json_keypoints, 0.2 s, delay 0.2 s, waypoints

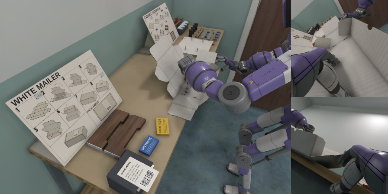R 392 -242 801, 79 49 -37, 32 19 93, 63, tips 15 8 124, 21 86 125, 4 85 125, -12 86 121. L 484 49 816, 1 -1 -100, -10 100 -1, 91, tips 15 5 125, 21 -101 126, 4 -101 125, -13 -102 122. Base. Camera 317 951 1455, 34 -69 -63, -90 -44 -1
{"right": {"points": [297.8, -301.1, 845.0, 379.3, -249.9, 762.3, 405.3, -233.9, 839.0], "thumb": [15.1, 7.8, 124.4], "index": [21.5, 85.5, 125.2], "middle": [4.2, 85.2, 125.3], "ring": [-12.2, 86.0, 121.5]}, "left": {"points": [483.4, 50.9, 936.5, 479.1, 104.5, 815.7, 489.8, -6.0, 817.3], "thumb": [15.3, 4.8, 124.6], "index": [21.2, -101.3, 125.7], "middle": [3.8, -101.2, 125.3], "ring": [-12.7, -101.7, 121.8]}, "base": [0.0, 0.0, 0.000]}

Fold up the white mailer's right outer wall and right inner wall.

{"right": {"points": [332.4, -321.6, 891.6, 389.9, -251.1, 802.9, 412.7, -224.0, 878.3], "thumb": [14.8, 8.3, 124.7], "index": [21.6, 86.8, 126.1], "middle": [4.1, 85.4, 125.2], "ring": [-12.2, 86.1, 121.5]}, "left": {"points": [483.2, 49.7, 930.3, 477.9, 104.1, 810.6, 488.1, -3.6, 810.1], "thumb": [15.9, 3.7, 125.1], "index": [21.2, -101.2, 125.7], "middle": [5.1, -97.5, 126.6], "ring": [-12.7, -100.9, 121.7]}, "base": [-0.4, 0.6, 0.000]}
